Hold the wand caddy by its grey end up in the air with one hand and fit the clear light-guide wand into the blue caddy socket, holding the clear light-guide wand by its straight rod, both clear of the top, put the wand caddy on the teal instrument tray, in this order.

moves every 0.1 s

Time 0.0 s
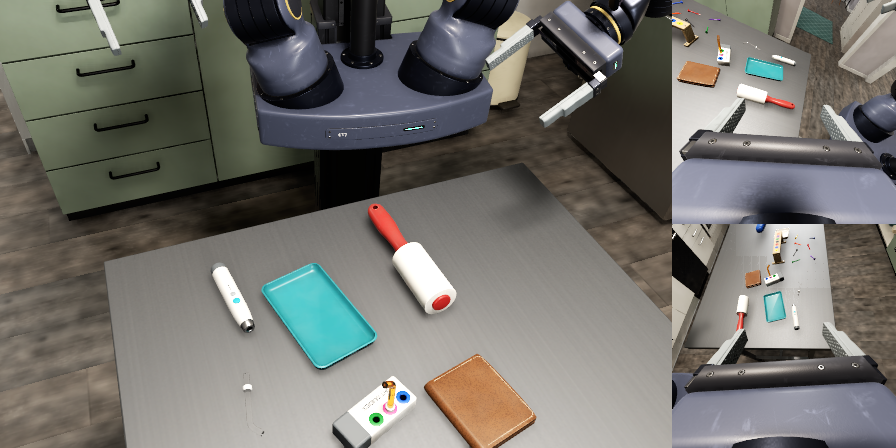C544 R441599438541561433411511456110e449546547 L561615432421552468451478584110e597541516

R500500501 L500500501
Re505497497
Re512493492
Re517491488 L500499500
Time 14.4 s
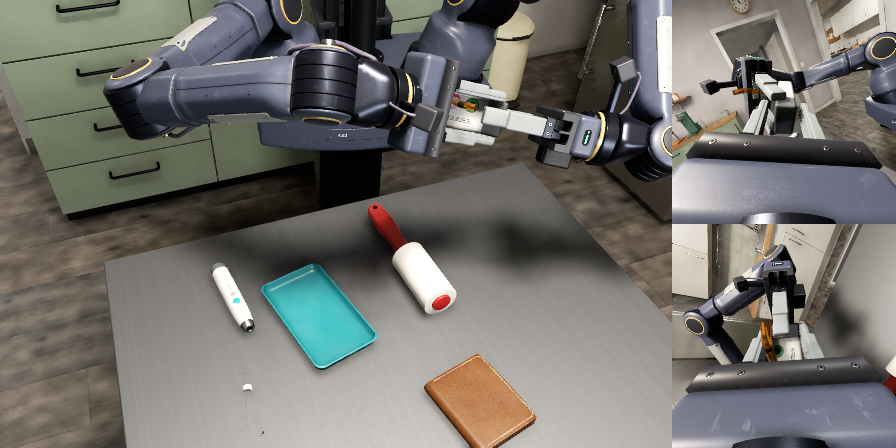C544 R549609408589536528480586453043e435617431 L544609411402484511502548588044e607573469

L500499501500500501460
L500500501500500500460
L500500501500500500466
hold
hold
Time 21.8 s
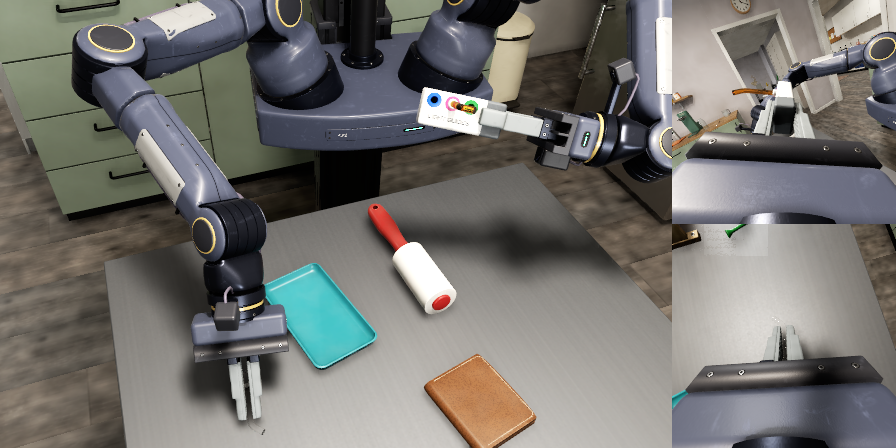C544 R474676345509582443401500484006e422609438 L543610410402485509501548588025e607573469

R504480504499499498500 L490510495500494496500
R509473507497498496500e492492507 L487514493501491495500
R514464512495496493500 L483518491501488493500
R521460517494495490500 L481521489501486492500
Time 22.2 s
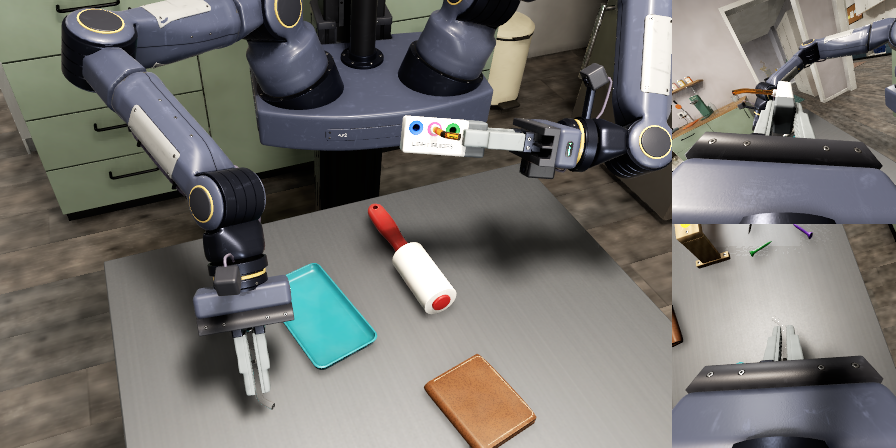C544 R478664348517578440402506480006e418604441 L537616407400493495492547588025e605571469

R526458520492493487500 L480523488501486492500
R529458522491492486500 L481523488501486492500
R530457523490492485500e483495517 L481523488501486491500e488494499
R530457524491492485500e484498515 L481522489501485491500e488494498
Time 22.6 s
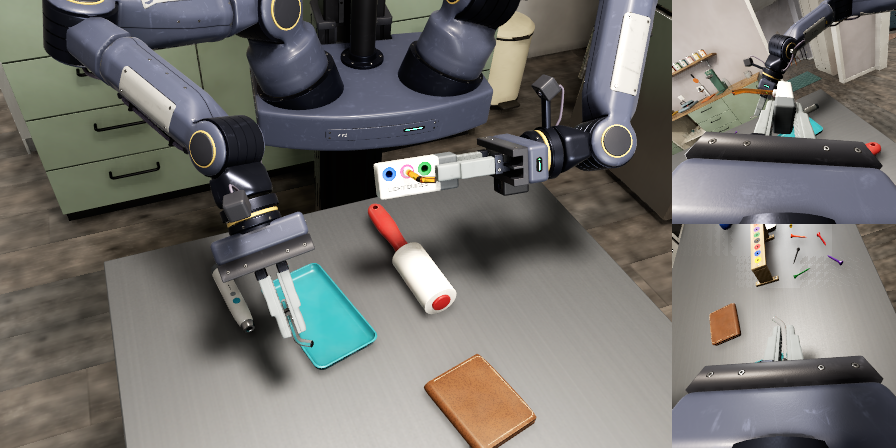C544 R490647357538564433408522468006e411599448 L529627401403505476481547586025e602569469

R530457525491492485500e486500514 L481522488501485492500e489496497
R530456524490492485500e488500512 L482521489501486493500
R530458524490492486500e491502509 L485519492501489493500
R529459524491492486500e493506506 L489514494501491494500
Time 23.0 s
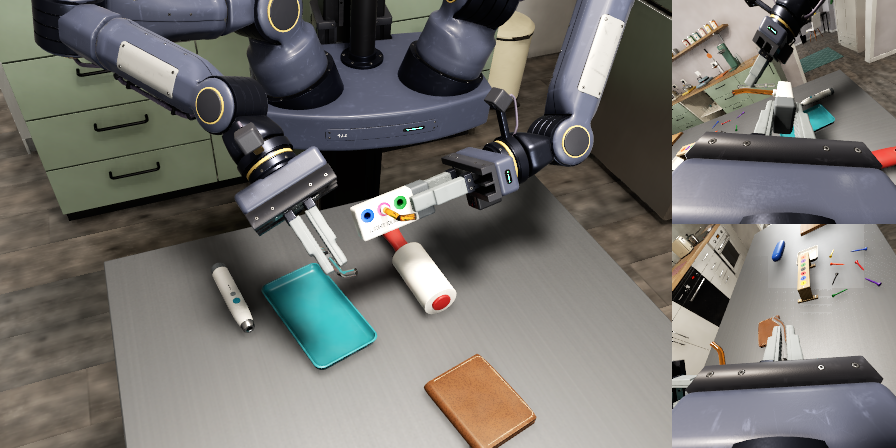C544 R502630366557546431418535455006e406599454 L522635397410515459470549582025e598567468

R526468521492494488500e496512501 L494508496500494497500
R525478517493495490500 L496504498500497499500
R521494510496496493500 L499501499500499499500
R517505506498498496500
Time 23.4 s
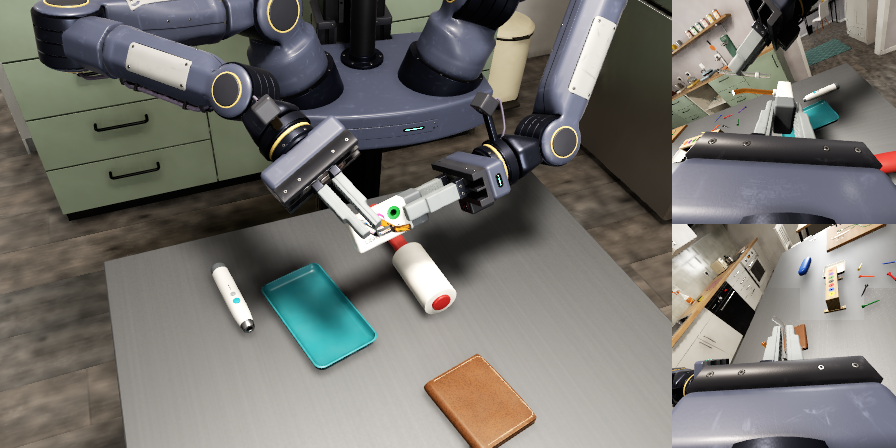C544 R511623372566532433426541447006e405604453 L521637395412518455468549581025e596567467

R512511504499499498500
R509511503
R505509503 L500499502
R502505503
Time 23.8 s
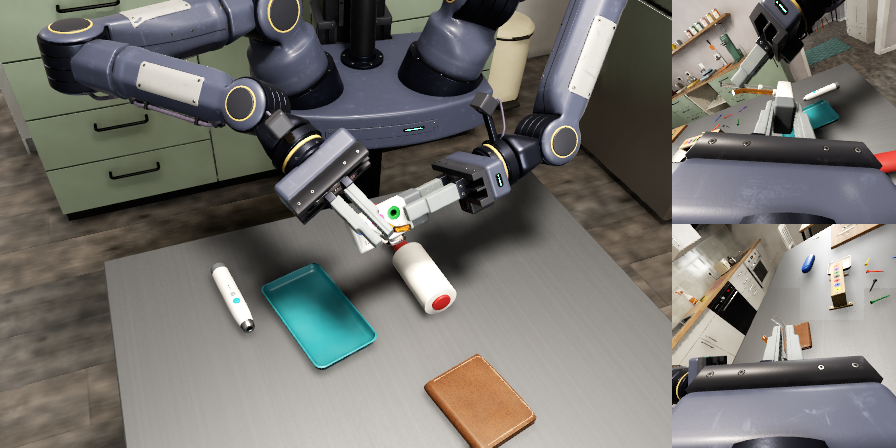C544 R514627373567531433427542446006e406612450 L521637395412518455468549581025e596567467

hold
R500500502
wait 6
R501499501
hold
hold
hold
R500499502
hold
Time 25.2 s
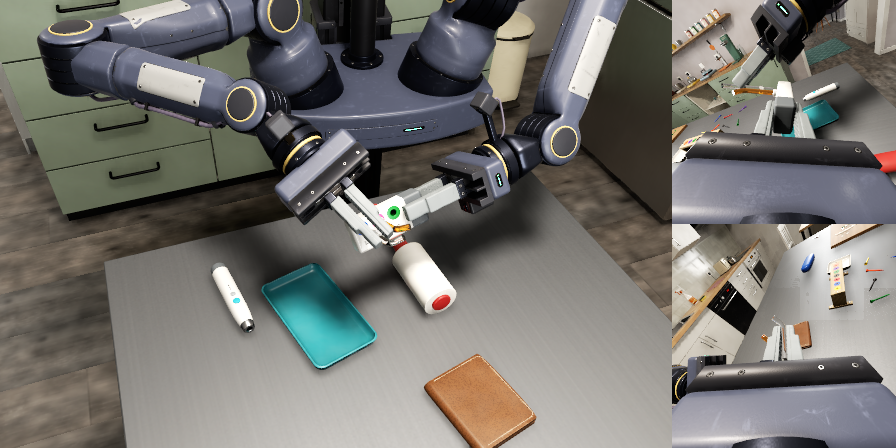C544 R514628373567531433427542446006e406613450 L521637396412518455468549581025e596567467

R499500503
R499500503
R498500504
R499501504
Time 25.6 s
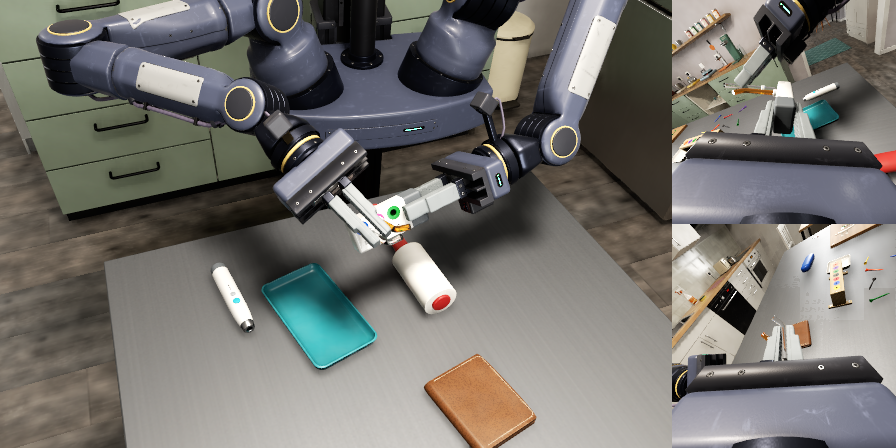C544 R513628374567531433427542446006e405613451 L521637396412518455468549581025e596567467

R499501504
R499501504
R499501504
R499501504
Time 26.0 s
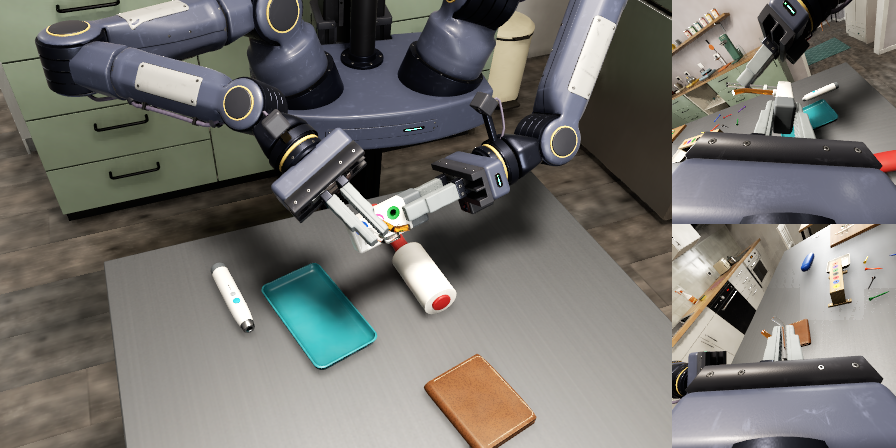C544 R513629375567531433427542446006e405614452 L521637396412518456469549581025e596567467

L501498500499499501500
R500501503
hold
hold
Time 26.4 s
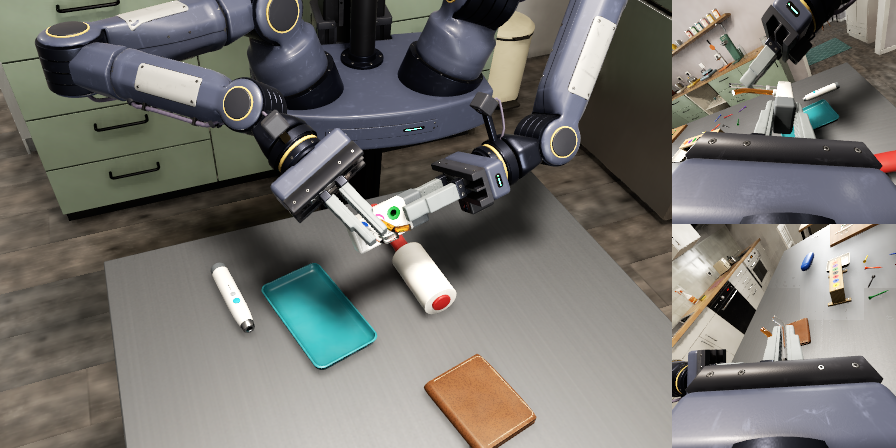C544 R513629376567531433427542446006e404614452 L521637396412518455468549581025e596567467

hold
R500500504 L500498501499499501500
R499501507500500501500 L500498502499498501500
R499503509 L500498502499498502500
R498504509 L501498500499497502500
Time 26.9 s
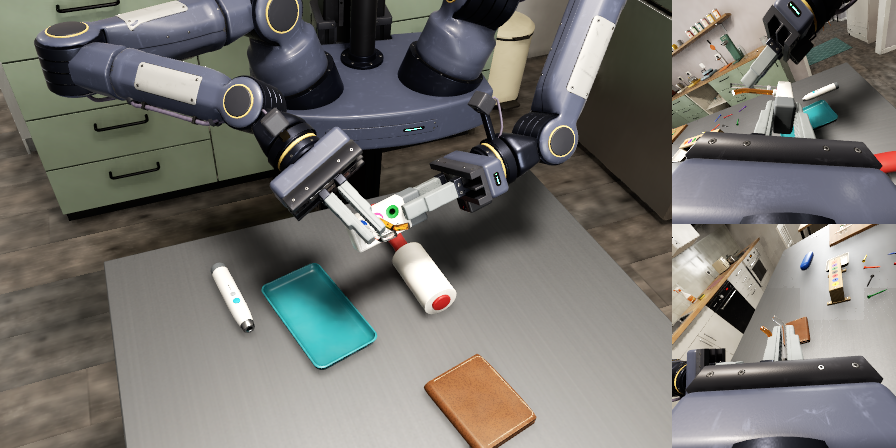C544 R512630377567531432426541446006e404615453 L520637396413517454467549581025e597567467

R498504509
R498504509501500501500 L501498499
R499504509500501503500 L502498499498497502500
R499504509499502506500 L502497498498495502500
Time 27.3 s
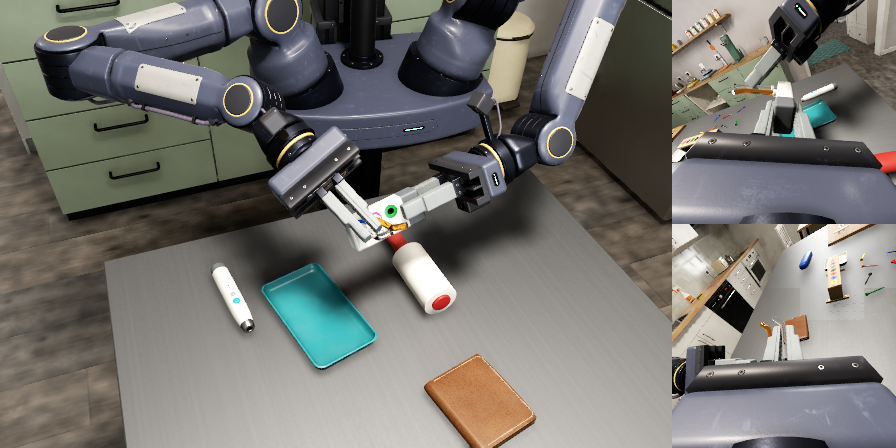C544 R511631379566532431425540447006e403617454 L520638397412517455468549581025e597568467

R499504509499503508500
R499504509499503508500 L503496496498495502500
R499505510499504508500 L503496495498495503500
R498504509499504507500
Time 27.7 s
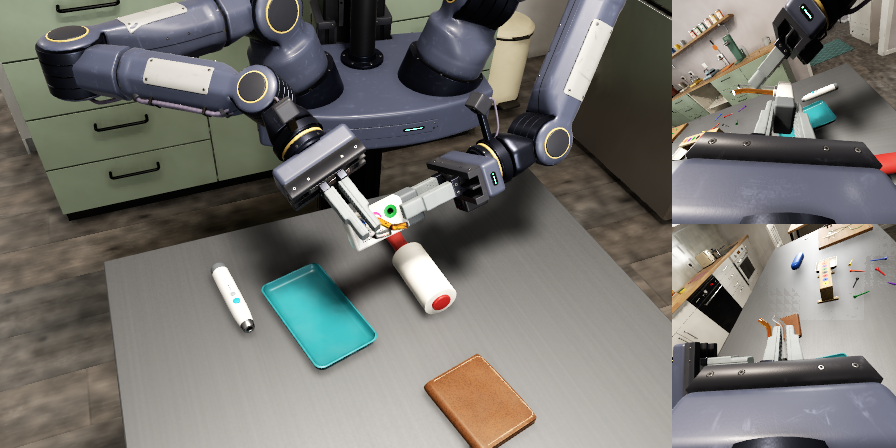C544 R511632381558535427419530450006e404616452 L520638398413516453466549580026e597568467

R499504508500504507500 L503495495498495502500
R499504508500503507500
R500503508500502506500
R500503507
